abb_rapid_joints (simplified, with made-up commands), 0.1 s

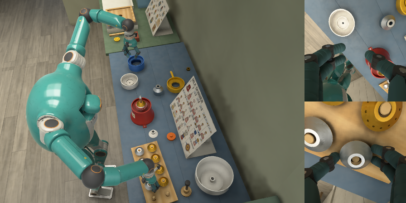R joints 85 65 -105 90 95 -54 81, 473 -321 39, 1 0 -100, 76 -65 1, 53, tips 0 -35 145, 12 34 147, -12 35 147. L joints 117 109 -99 117 -71 91 4, 332 422 324, 0 1 -100, 91 -42 0, 33, tips 0 26 145, 12 -25 146, -12 -24 146. Torso joints 485. Base. Camera 568 -881 1470, -6 63 -78, 100 5 -4
T_ROB_R: MoveAbsJ [85.1,65.0,-104.9,89.8,95.1,-54.4,81.0], v10, fine, tool0;
T_ROB_R: g_MoveTo 52.8;
T_ROB_R: Set_thumb [0.0,-35.3,145.2];
T_ROB_R: Set_index [11.5,34.2,146.7];
T_ROB_R: Set_middle [-11.5,34.9,147.0];
T_ROB_L: MoveAbsJ [116.7,108.6,-99.4,116.7,-71.2,91.3,4.2], v10, fine, tool0;
T_ROB_L: g_MoveTo 32.9;
T_ROB_L: Set_thumb [0.0,25.5,145.0];
T_ROB_L: Set_index [11.5,-24.5,146.3];
T_ROB_L: Set_middle [-11.5,-24.4,146.4];
Set_torso [485.1];
Set_base [0.0,0.0,0.0];

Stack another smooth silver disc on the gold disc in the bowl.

T_ROB_R: MoveAbsJ [86.2,65.4,-105.5,90.5,95.6,-54.6,81.1], v50, fine, tool0;
T_ROB_R: g_MoveTo 49.8;
T_ROB_R: Set_thumb [0.0,-33.8,144.9];
T_ROB_R: Set_index [11.5,33.4,146.4];
T_ROB_R: Set_middle [-11.5,33.8,146.9];
T_ROB_L: MoveAbsJ [116.7,108.7,-99.3,116.8,-71.2,91.4,4.2], v10, fine, tool0;
T_ROB_L: g_MoveTo 33.1;
T_ROB_L: Set_thumb [0.0,25.2,145.2];
T_ROB_L: Set_index [11.5,-24.5,146.4];
T_ROB_L: Set_middle [-11.5,-24.5,146.5];
